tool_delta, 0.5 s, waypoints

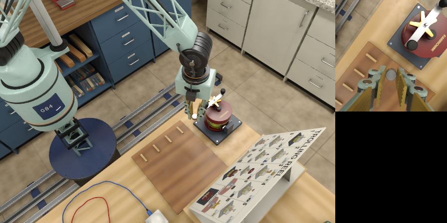R 48 870 553, 1 100 -1, 94 -1 -34, 22. Camera 1056, -6 83 55, 100 7 0

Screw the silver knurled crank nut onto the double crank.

R536519460500500418478
